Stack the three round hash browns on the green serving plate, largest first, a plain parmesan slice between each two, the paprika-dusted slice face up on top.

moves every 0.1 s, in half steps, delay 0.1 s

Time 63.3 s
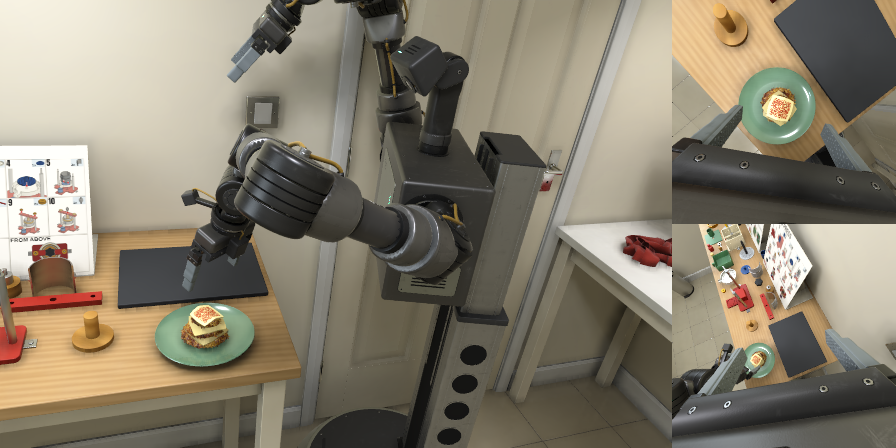C528 R454569525438579494487497599110e524529584 L455656474474595516553500585110e493574407

done
